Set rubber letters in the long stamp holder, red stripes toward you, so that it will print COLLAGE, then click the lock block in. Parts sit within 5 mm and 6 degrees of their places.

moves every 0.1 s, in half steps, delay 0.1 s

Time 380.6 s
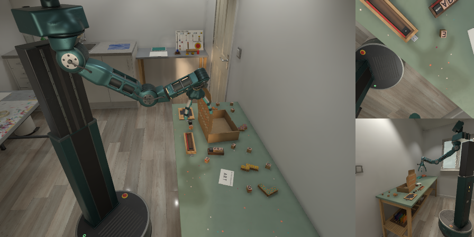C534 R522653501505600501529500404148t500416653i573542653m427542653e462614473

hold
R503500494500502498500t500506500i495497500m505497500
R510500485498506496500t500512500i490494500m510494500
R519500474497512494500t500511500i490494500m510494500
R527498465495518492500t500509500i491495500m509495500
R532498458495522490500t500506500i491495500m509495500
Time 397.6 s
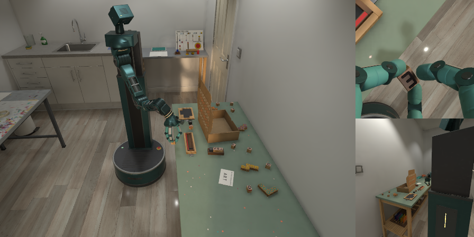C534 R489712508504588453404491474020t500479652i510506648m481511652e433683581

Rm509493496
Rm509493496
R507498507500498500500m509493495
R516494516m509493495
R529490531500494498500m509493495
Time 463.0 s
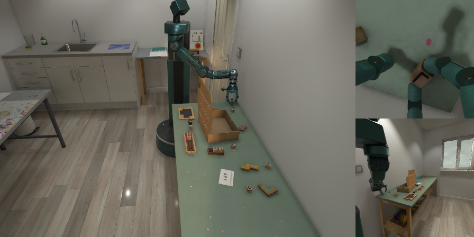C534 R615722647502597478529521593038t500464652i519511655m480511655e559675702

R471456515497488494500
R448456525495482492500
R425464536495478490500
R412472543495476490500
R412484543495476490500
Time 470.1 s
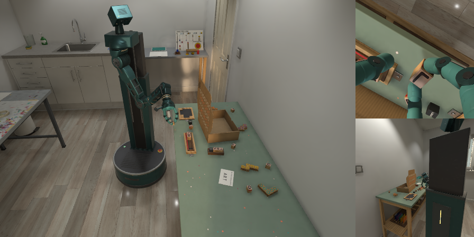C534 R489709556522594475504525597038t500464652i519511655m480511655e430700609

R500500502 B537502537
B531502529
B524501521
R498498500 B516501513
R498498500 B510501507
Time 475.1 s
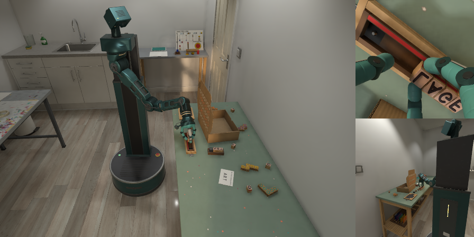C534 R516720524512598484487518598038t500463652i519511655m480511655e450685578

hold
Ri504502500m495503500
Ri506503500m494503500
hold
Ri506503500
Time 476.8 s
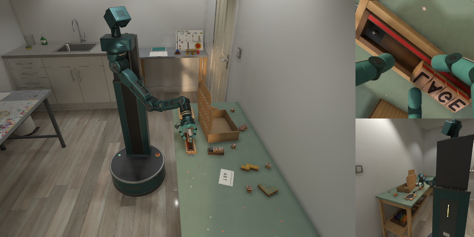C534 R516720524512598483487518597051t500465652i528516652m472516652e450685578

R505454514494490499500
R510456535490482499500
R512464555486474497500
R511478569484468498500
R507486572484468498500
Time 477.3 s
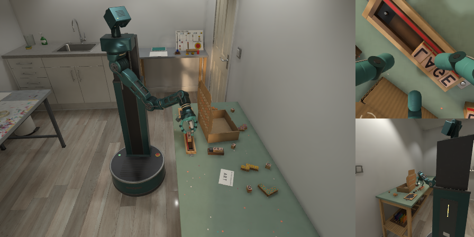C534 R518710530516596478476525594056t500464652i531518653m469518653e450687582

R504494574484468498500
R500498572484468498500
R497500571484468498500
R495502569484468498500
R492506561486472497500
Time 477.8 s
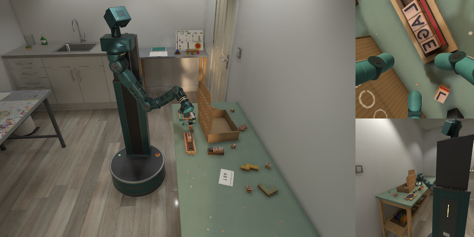C534 R520708548525592469452539578056t500464652i531518653m469518653e441695593

R491508549490476497500
R492512535492482499500
R494512523494488499500
R497506510498494498500
hold
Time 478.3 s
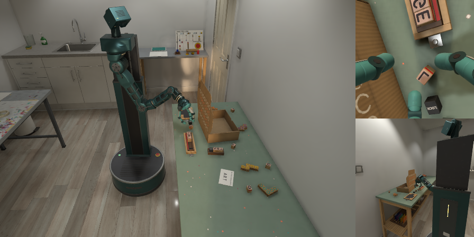C534 R518710560533588466439547563056t500464652i531518653m469518653e432701599

R500500500
hold
R502502500t500502500i497499500m503499500
R511510507t500504500i496497500m504497500
R522520514500500502500t500504500
R526534515500502502500t500504500m503498500
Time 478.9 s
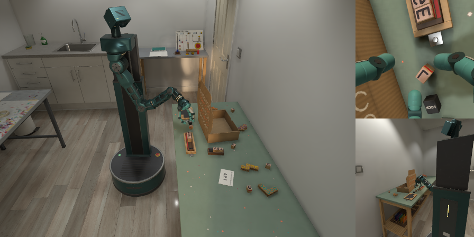C534 R519711561534588466438548563052t500465652i529517653m470517653e431701599

R521544512i496498499m504498499
R511546509t500508498i489494496m511494496
R502538504t500501500i498499499m502499499
R500526500i502501501m498501501
R500514500
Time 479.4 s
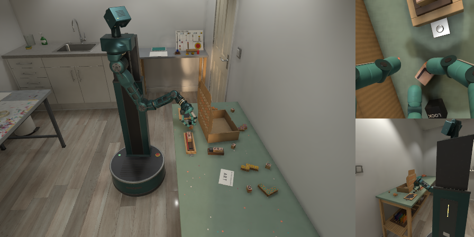C534 R523721564532588466439547563034t500473651i521512650m479512650e432701600

R500506500
hold
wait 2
Ri495497501m505497501
hold
hold
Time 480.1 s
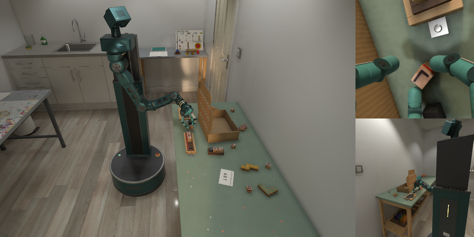C534 R523723564532588466439547563042t500470652i525514653m475515653e431701600

Ri495497501m505497501
Ri495497501m505497501
Ri495497500m505497500
Ri494496500m506497500
Ri492496498m507496498
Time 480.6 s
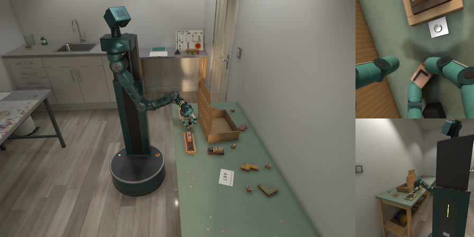C534 R523723564533588466439547563034t500470652i519511655m480511655e431701600

hold
Rm507496498
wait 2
R500498500
R502492498
R504480496500502500500
R503466492500506502500
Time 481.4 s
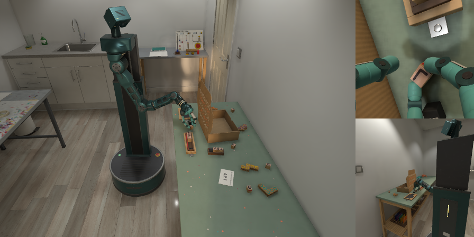C534 R523722564532588466439547563033t500470652i519511656m480511656e431701600

R506450479498514504500
R508442461497522506500
R510446443497528506500
R507456429497532508500
R504466421495534509500
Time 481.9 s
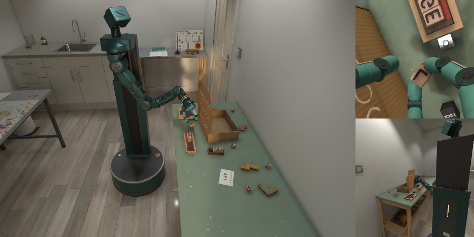C534 R524710556524589461447546571033t500470652i519511656m480511656e442696598

R500476420495534509500
R494486420495534509500
R490492421497534508500
R486502423497534508500
R484510425495532509500
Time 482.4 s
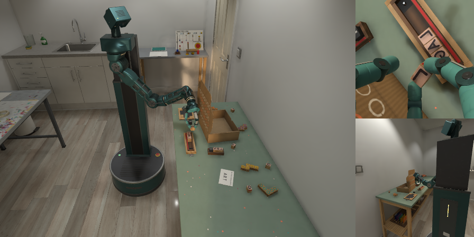C534 R523705535504589454466545583033t500470652i519511656m480511656e455685590

R483518435495528507500
R484520445497524506500
R486522461498520504500
R490518477498514502500
R495512490
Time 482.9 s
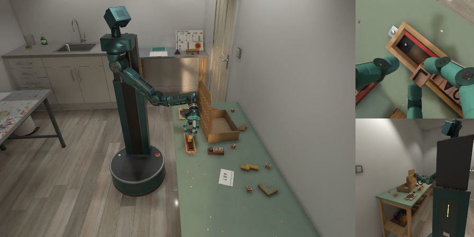C534 R518709520487587453484545588033t500470652i519511656m480511656e461677583

hold
R500500500
hold
R500502500
R500510504
R501518506498500500500
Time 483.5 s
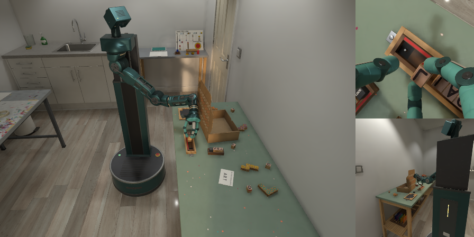C534 R518711518485587452487546588033t500470652i519511656m480511656e462676582

R501524506
R500524502
R500522500
R500516500
R500510500
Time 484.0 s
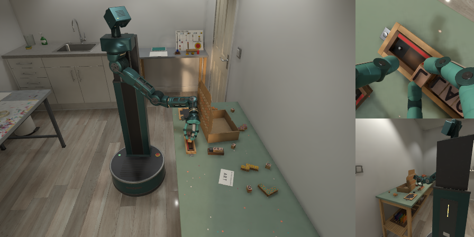C534 R518716519485586452487547587033t500470652i519511656m480511656e461676583

R502504500
R504502500502500496500
R502502500503502492500
R498502498505502485500
R494502497506500481500
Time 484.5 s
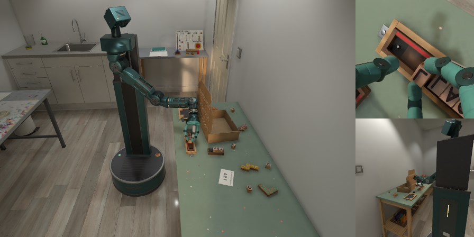C534 R519718519487587453488546588033t500470652i519511656m481511656e461677583

R492502497508500477500
R492504499508500479500
R494506503505500487500
R496508504
R499506506498500498500
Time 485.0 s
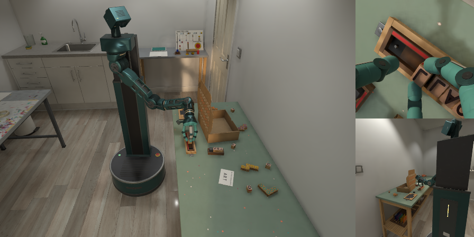C534 R517719519502591457496543590033t500470652i519511656m480511656e454683582

R499504506494500499500
R498502504
hold
hold
Ri504502500m495503500
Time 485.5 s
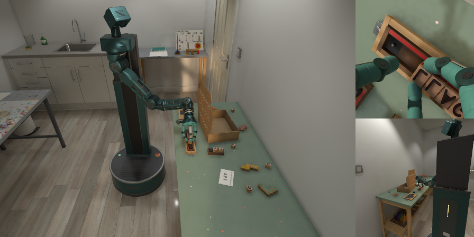C534 R517719520503589455496545589033t500470652i519511656m481511656e453685584

Ri506504500m494503500
hold
Ri505503500m496502500
Ri502501499m498501499
Ri501501498m498501498
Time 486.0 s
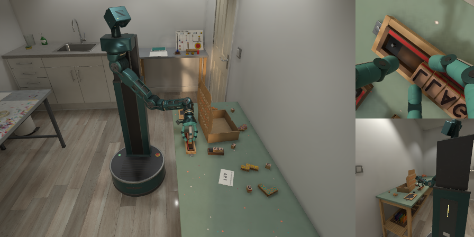C534 R517720520502589455496545589042t500470652i525515655m475515656e453685584

hold
Ri500500498m500500498
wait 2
Rm500500499
hold
R500498500t500498501i503502500m497502500
R500490500t500494501i506504500m494504500
R498478500t500494500
R492462501502502498500
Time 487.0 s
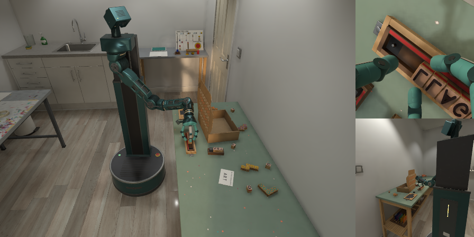C534 R517719520502589455496545589047t500468653i527516653m472516653e453685584

R482454500503506494500
R455460497507514485500
R427476496510518479500
R417492495510518477500
R425502496508516479500
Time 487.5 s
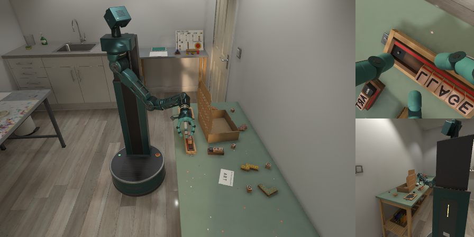C534 R509710520508591458507541591056t500464652i531518653m469518653e449688583

R443504498507514485500
R462502498505510491500
R480500500
hold
R500500500
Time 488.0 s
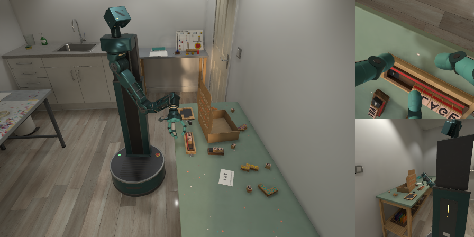C534 R496710519515591462521535591056t500464652i531518653m469518653e439695583

hold
hold
B503500501
B508500504
B515500508
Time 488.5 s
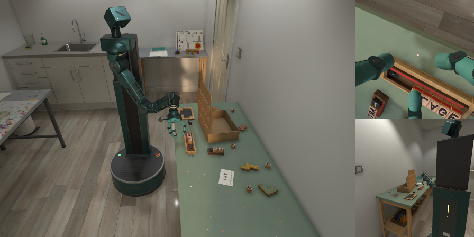C534 R496710519514591462521535591056t500464652i531518653m469518653e439695583

B522500511
B529500514
B535501517
B540501520
B545501522
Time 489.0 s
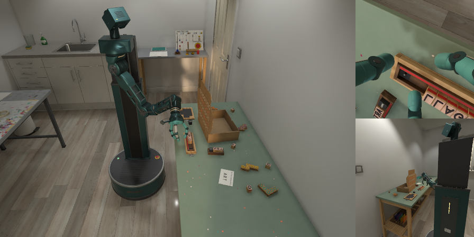C534 R500710511516591463517535592056t500464652i531518653m469518653e441695573

B550501523
B555501527
B560502529
B564502532
R502502500 B567502533
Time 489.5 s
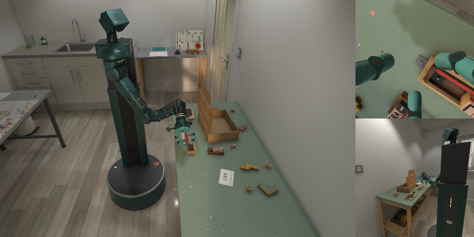C534 R510710495519591464509535593056t500464652i531518653m469518653e446695550

B570502533
B573502535
B575503537
B577503538
B578503538
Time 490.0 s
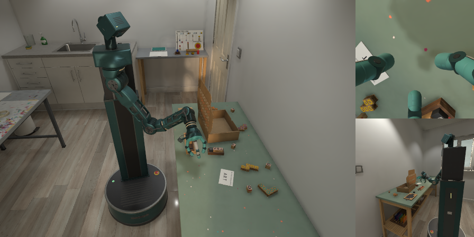C534 R527710473524591467497535594056t500464652i531518653m469518653e456695521

B578503536
B578503538
B577503537
B576503536
B575503535
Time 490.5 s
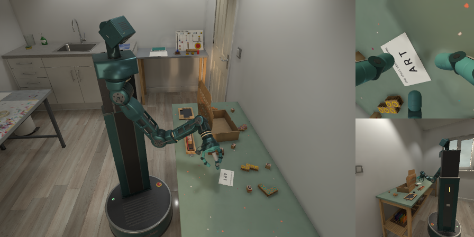C534 R549710452528591471484535592056t500464652i531518653m469518653e472695490

B572502534
B569502532
B566502532
B562502531
B558502528
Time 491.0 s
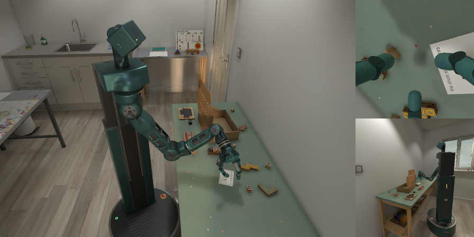C534 R571710436531591474473535590056t500464652i531518653m469518653e490695463

B553502525
B548501522
B542501520
B537501518
R498498500 B531501516
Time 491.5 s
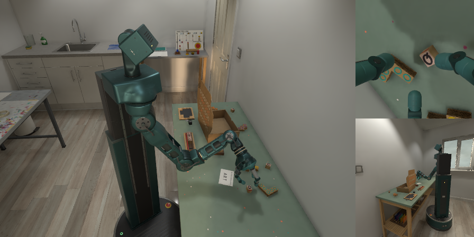C534 R588710425533591477465535587056t500464652i531518653m469518653e505695445

B525501511
B518501508
B512501505
B506501503
hold
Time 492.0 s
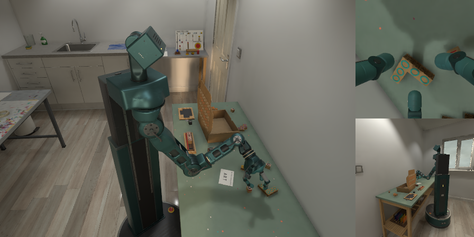C534 R596710421534591479462534586056t500464652i531518653m469518653e512695438

hold
R500500502504504498500 B500500500
R502500504505508493500
R507500505511514489500
R507500507515518486500
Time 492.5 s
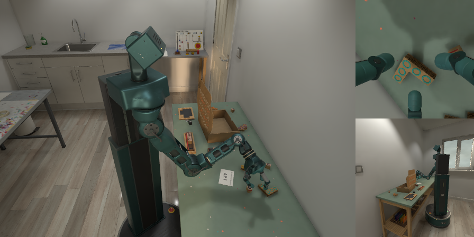C534 R596710421536591479465534587056t500464652i531518653m469518653e512695437

R507498509518522484500
R507498511522526482500
R509498511524526479500
R509500509524526481500
R507500509524526483500
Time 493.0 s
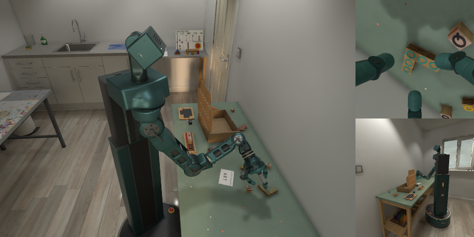C534 R599710423546588486487522597056t500464652i531518653m469518653e513694437

R507498511526526483500
R507498511526526483500
R507500509527526485500
R507500509529524485500
R509500507529524485500
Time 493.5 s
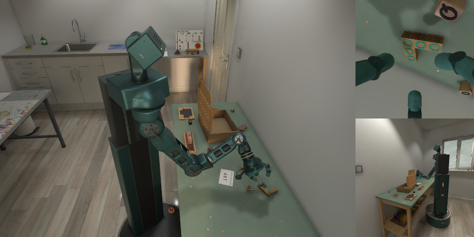C534 R601710426557582494512499599056t500464652i531518653m469518653e514694437

R507500507531524487500
R507498509531522489500
R507498509531522489500
R509498509531522489500
R509500509531522489500
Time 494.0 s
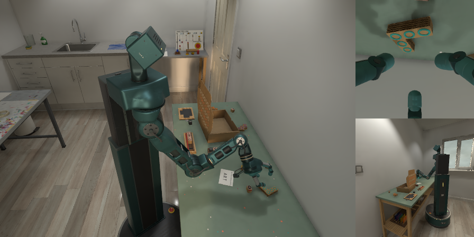C534 R603709429566575502530471591056t500464652i531518653m469518653e514694435

R507500509533522491500
R507500509533522492500
R507498509533520492500
R509498509533520492500
R507500509536518494500
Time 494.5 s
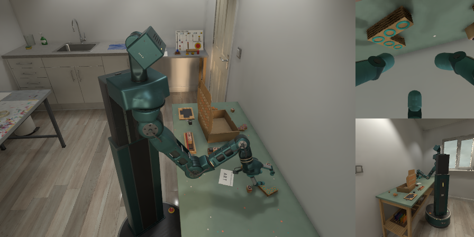C534 R606709432573568509543444571056t500464652i531518653m469518653e515694433

R507500509536518496500
R507498507536518496500
R509498509536518496500
R509500509536518498500
R507500509536518498500
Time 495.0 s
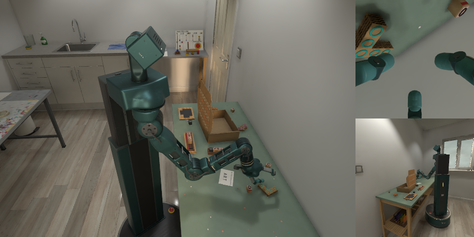C534 R608708434578560516550424542056t500464652i531518653m469518653e515694430

R507498509536516500500
R507500509538516500500
R509500509538516502500
R509500509536514502500
R509498509537514504500
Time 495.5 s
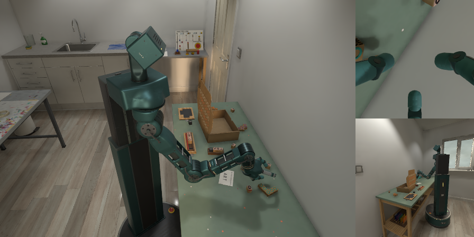C534 R610708437581554523554416507056t500464652i531518653m469518653e515694427

R507498509537514506500
R507498509537514506500
R509498509537514506500
R509500509537512506500
R509500509537512508500
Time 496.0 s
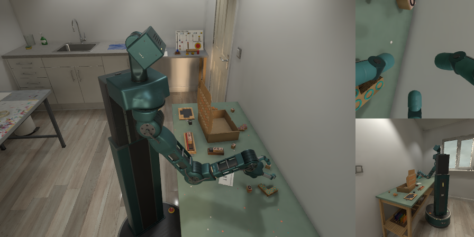C534 R612708439582549529556422473056t500464652i531518653m469518653e515693424

R507500507537512510500
R507498509537512510500
R509498509537512512500
R509498509535512512500
R509500509536512514500
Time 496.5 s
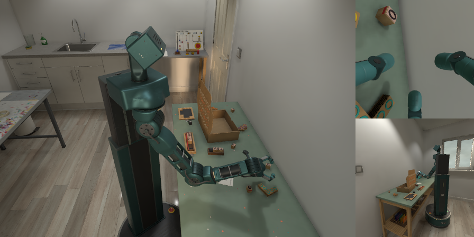C534 R615708442582546535557441443056t500464652i531518653m469518653e516693421

R507500509536510514500
R509500507536510514500
R509500507536512516500
R507500509536512516500
R507498509534510519500
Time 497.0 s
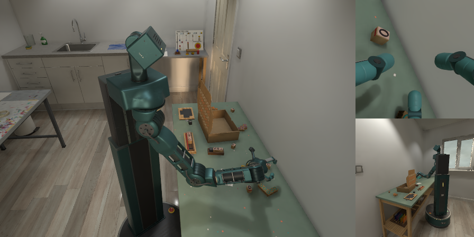C534 R617707444580544541556471423056t500464652i531518653m469518653e517691419

R507500509534510519500
R509500509534510519500
R509500509532510521500
R509498507532510521500
R509500507532510521500
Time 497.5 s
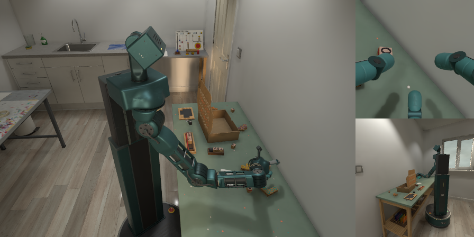C534 R619707447576544547550505414056t500464652i531518653m469518653e519690418

R507502509533510523500
R509500509531510523500
R507500509531510523500
R507500509531510523500
R509500509531510525500
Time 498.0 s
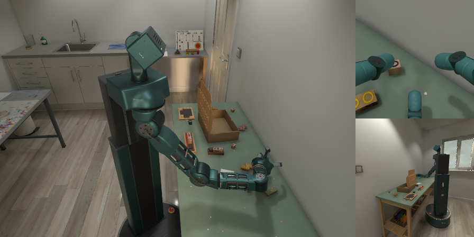C534 R621707449572545553538538416056t500464652i531518653m469518653e521688417

R509500507527508523500
R505500506518504516500
hold
R500500500
hold
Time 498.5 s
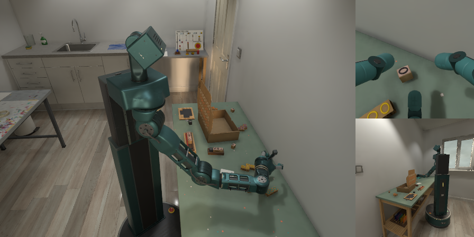C534 R622708451568546558526559424056t500464652i531518653m469518653e523686417

R500500500500502500500
R504502502509506509500
R507504505520508520500
R509502507527510525500
R509502509527510527500
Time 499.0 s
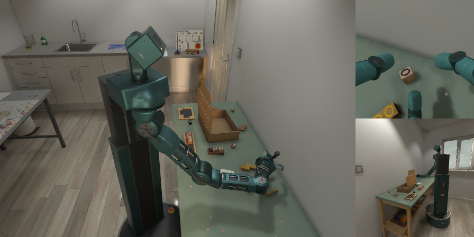C534 R623708452566546559517568428056t500464652i531518653m469518653e524686418

R507504509527510529500
R507502509527510529500
R509504509527510529500
R509504509525510528500
R509506507523510526500
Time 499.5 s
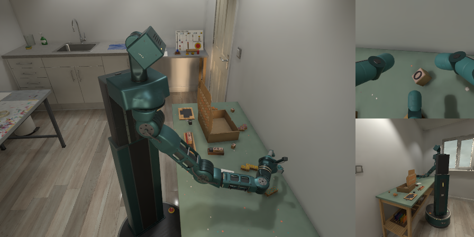C534 R625709454559547565492584447056t500464652i531518653m469518653e525685418

R507506505518508522500
R504506504514506517500
R502504504509504511500
hold
hold
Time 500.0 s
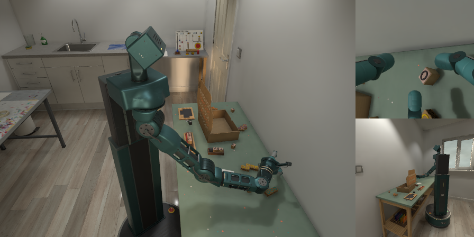C534 R627710456556547568475588459056t500464652i531518653m469518653e526684419

hold
R502504516494500503500t500505500i495497500m505497500
R503508530489500507500
R504512538483500514500
R503512532478500518500t500502500i496498499m504498499
R505510528474500519500t500508498i489494496m510494496
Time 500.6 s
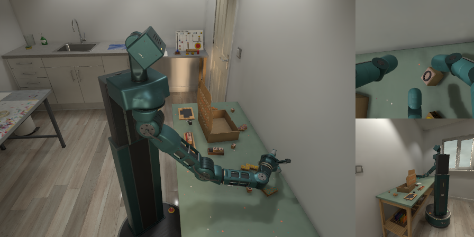C534 R627712460553554565471584454046t500468652i527516653m473516653e527684422

R504512522474502519500t500501500i500500499m501500500
R504520518476502519500i502501501m498501501
R504526518480502516500
R503530512487502509500
R501532506i501501500
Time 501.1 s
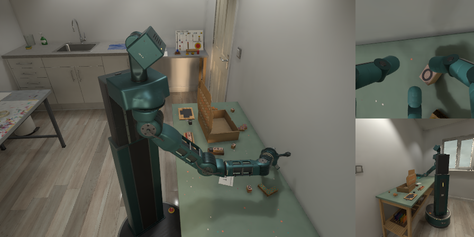C534 R628717466543575551458566438042t500470652i525514652m475515652e530681427

R498526500
R498516498
hold
hold
R500500500
